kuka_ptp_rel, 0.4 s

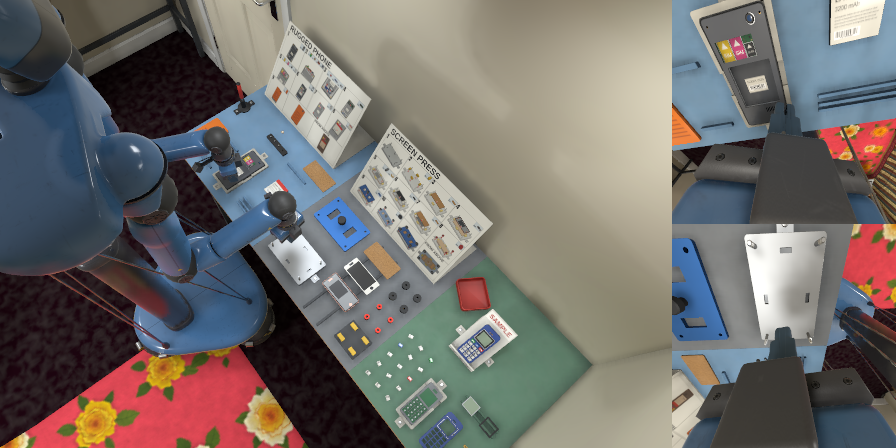R joints 12 -12 125 0 -112 69, 366 -271 91, 0 0 -100, -99 -15 1, 0. L joints -37 -8 115 -1 -105 14, 348 37 54, 1 0 -100, -38 -93 0, 3. Torso joints 747. Base. Camera 151 -775 1407, 25 31 -92, 79 -62 0

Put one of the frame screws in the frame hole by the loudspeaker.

R: PTP_REL {A1 -0.02, A2 -0.09, A3 0.12, A4 -0.01, A5 0.00, A6 0.02}
R: GRIP(0.4)
L: PTP_REL {A1 -1.49, A2 -1.90, A3 -0.66, A4 -0.03, A5 2.57, A6 1.52}
L: GRIP(0.0)
